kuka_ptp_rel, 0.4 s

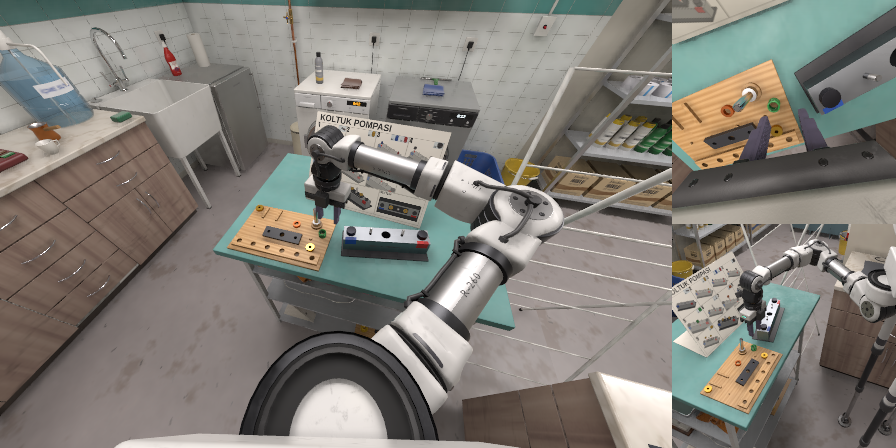R joints 53 98 -86 113 -81 90 83, 692 33 983, 0 0 -100, -38 -92 0, 39. Torso joints 666. Camera 248 2 1455, 66 1 -75, 2 -100 0

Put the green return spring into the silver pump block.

PTP_REL {A1 -2.97, A2 -2.77, A3 -2.98, A4 -0.78, A5 -3.83, A6 -1.53, A7 -20.57}
